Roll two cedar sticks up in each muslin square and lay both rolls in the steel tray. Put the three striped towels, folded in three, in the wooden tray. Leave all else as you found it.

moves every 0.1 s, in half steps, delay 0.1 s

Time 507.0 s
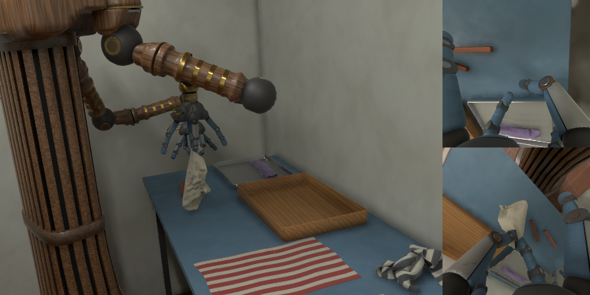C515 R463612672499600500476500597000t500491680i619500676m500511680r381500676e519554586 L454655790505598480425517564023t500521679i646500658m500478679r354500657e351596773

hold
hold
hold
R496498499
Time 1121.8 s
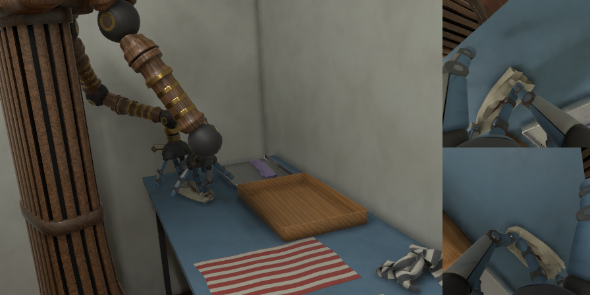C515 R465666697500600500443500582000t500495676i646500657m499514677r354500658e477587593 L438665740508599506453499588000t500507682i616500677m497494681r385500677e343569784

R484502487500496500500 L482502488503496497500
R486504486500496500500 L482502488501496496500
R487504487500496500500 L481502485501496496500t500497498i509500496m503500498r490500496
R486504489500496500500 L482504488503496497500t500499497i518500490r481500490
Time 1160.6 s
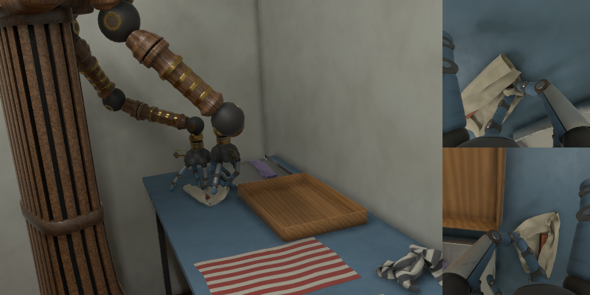C515 R491665709499600500407500536000t500495675i646500657m499514678r354500658e495574607 L461677744500600501454499589009t500513679i646500657m500484679r354500657e366575775

L499498494t500494500m500506500
L499498494t500494499m500507499
L499500494t500493501m500508501
L501500496t500493500m500509500
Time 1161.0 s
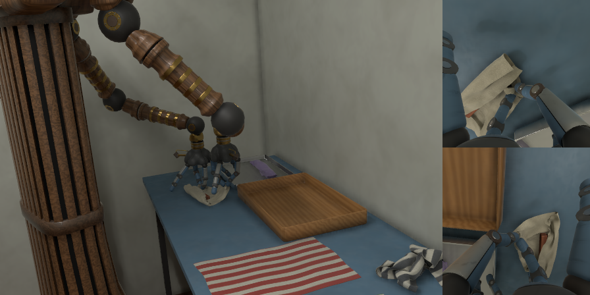C515 R491665709499600500407500536000t500495675i646500657m499514678r354500658e495574607 L461677743500600501454499589000t500509681i646500657m500489681r354500657e367575774

Lt500491495i499500501m500512495r500500501
L500504497t500480489i494500505m500525487r503500503
Lt500471483i493500506m500535478r507500506
Lt500469482i492500506m500537475r510500508
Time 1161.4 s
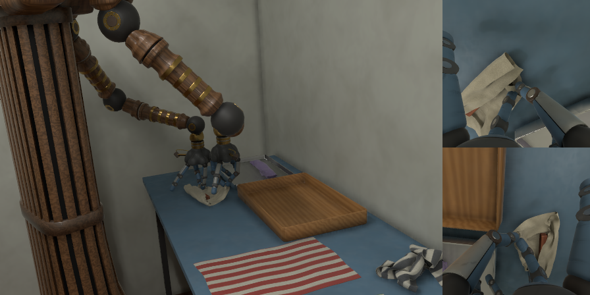C515 R491665709499600500407500536000t500495675i646500657m499514678r354500658e495574607 L461676743500600501454499589000t500511684i641500661m500493683r357500660e367575774

Li492500506m500537475r510500508
Li492500506r510500508
Li492500505r510500508
Li492500505
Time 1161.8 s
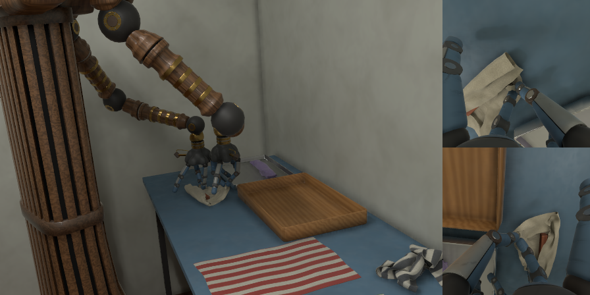C515 R491665709499600500407500536000t500495675i646500657m499514678r354500658e495574607 L462676743501600502454499589000t500510684i633500668m500492683r361500664e367575774

Li492500505
Li492500505r509500507
Li491500505
hold
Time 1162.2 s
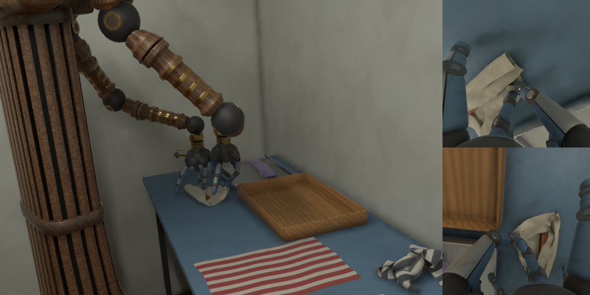C515 R491665709499600500407500536000t500495675i646500657m499514678r354500658e495574607 L462676743502600502454499589000t500510684i623500674m500492683r362500664e366575774

Li496500502
Li497500501
hold
Li498500501
hold
L494502498
L494498498
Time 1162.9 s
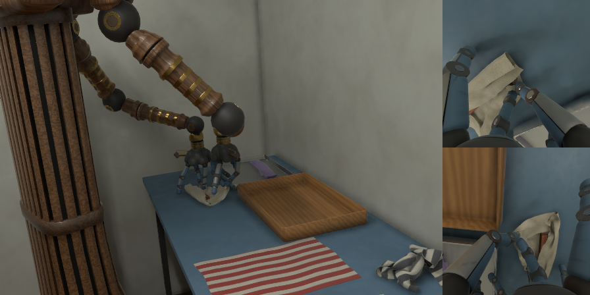C515 R491665709499600500407500536000t500495675i646500657m499514678r354500658e495574607 L462676743502600502454499589000t500510684i616500677m500492683r363500665e366575774

L496492499
L497486497
L498482499
L500480500
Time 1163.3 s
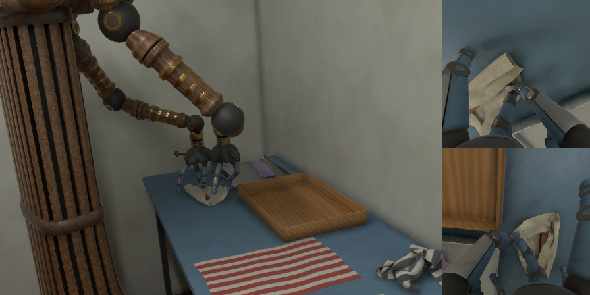C515 R491665709499600500407500536000t500495675i646500657m499514678r354500658e495574607 L462674743501600501454499589000t500510684i616500677m500492683r369500670e367574775

L500480500
L500480500t500475486i499500500m500529482
L500478500t500481490i498500500m500520489r499500499
L501478498i499500500
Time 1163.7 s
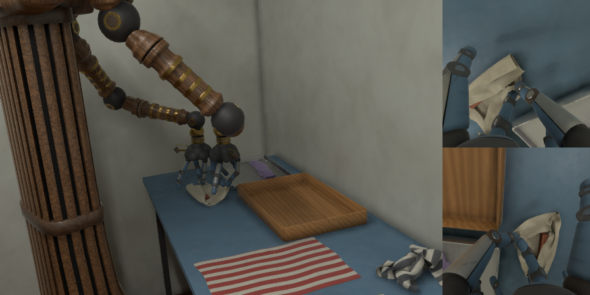C515 R491665709499600500407500536000t500495675i646500657m499514678r354500658e495574607 L462670743500600501454499589000t500510684i615500678m500492683r373500672e367573777

L501482498i501500500
L500486500
L498490499
hold
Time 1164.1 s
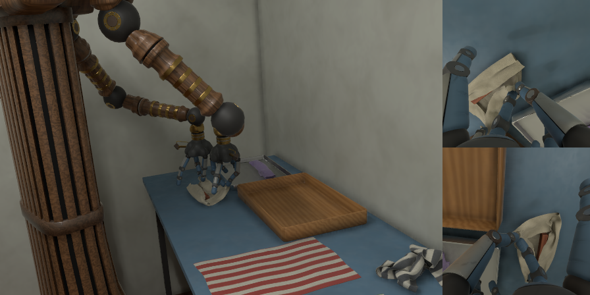C515 R491665709499600500407500536000t500495675i646500657m499514678r354500658e495574607 L462666743500600501454499589000t500510684i615500677m500492683r376500674e367572777

hold
hold
R496500502503502500500 L497500503
R493500505504506501500 L495502506
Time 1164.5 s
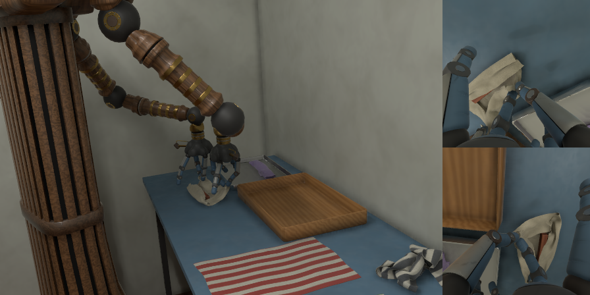C515 R490665710499600501407499537000t500495675i646500657m499514678r354500658e495574607 L462666743500600501454499589000t500510684i615500677m500492683r376500674e367572777

R491502505503508503500 L492504509
R489502507505510504500 L492506514e499494507
R491502508507512503500 L493508515
R491504508507512503500 L493506515
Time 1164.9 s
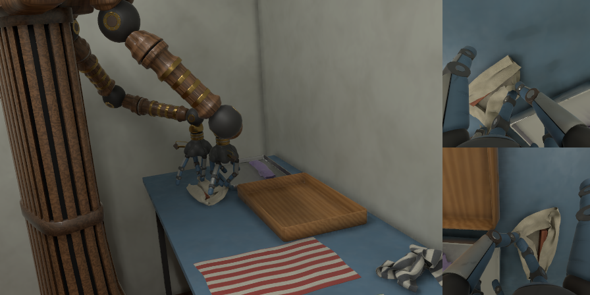C515 R488666712497600505411495545000t500496675i646500657m499514678r354500658e492577606 L461668746500600501454499589000t500510684i615500677m500492683r376500674e366571779

R488504508505512504500 L492506514
R488502508505512504500 L492508514
R488504508506510502500 L492510514
R489504507506508502500 L493510512
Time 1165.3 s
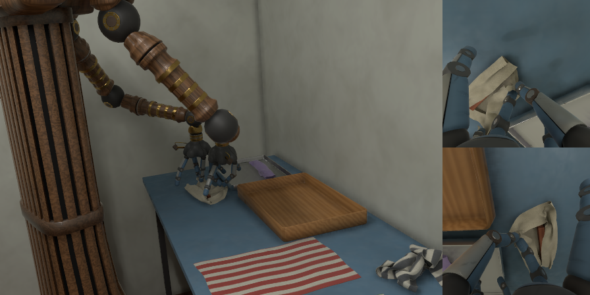C515 R486667714495599509415491552000t500496675i646500657m499514678r354500658e489580605 L459670750500600501454499589000t500510684i615500677m500492683r376500674e364571779

R489504507505508504500 L493510512
R491504508503508503500 L494510511
R491504508503506503500 L494512511
R491502508503506503500 L493512512
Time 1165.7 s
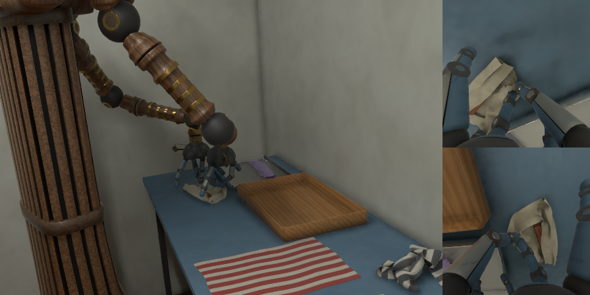C515 R484668716493599512418487556000t500496675i646500657m499514678r354500658e486582605 L459672752500600501454499589000t500510684i615500677m500492683r376499674e362572779

R491502508503508503500 L491514511t500479489m500524487
R491504508503508503500 L493516512t500477487m500527484
R492504507503506503500 L493514512t500475486m500530482
R496502505 L492514509t500472484m500533479
